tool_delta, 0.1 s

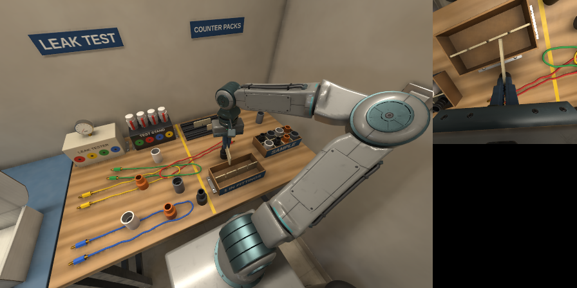R 41 481 461, 0 100 1, -99 0 -16, 3. Base. Head -26 46. Camera 608, 0 72 70, 100 0 0

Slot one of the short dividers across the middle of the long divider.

R526488501500501482497 B500500500 E500500
